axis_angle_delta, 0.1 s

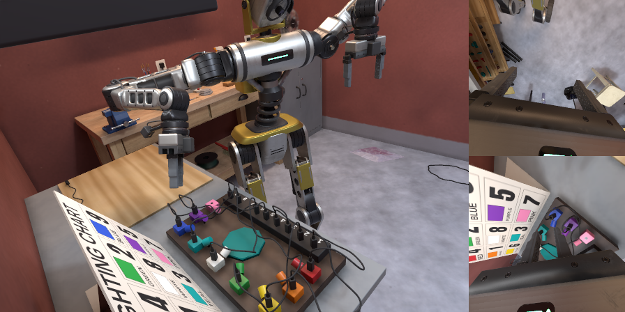R 347 -437 158, 38 -27 -89, -81 36 -46, 28. L 262 219 260, 0 0 -100, 0 100 0, 110. Base. Camera 974 -459 524, -85 25 -47, 35 92 -15

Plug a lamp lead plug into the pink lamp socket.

right position: -2.5 -5.3 -1.2; rotation: 0.74 -0.29 -0.60 13.2
left position: 0.0 0.0 0.0; rotation: 0.97 -0.23 0.05 0.1
base: 0.0 0.0 0.0
